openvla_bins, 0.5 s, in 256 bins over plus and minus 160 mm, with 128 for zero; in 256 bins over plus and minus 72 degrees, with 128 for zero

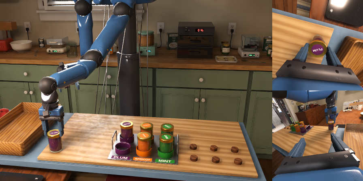R -368 -15 1595, 36 48 -80, -93 14 -34, 86. L -365 187 1288, 1 93 36, -99 -3 11, 59. Base. Camera 731, -2 -93 -36

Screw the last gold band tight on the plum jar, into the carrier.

128 127 127 128 128 128 233 127 127 128 128 143 134 134 128 128 128
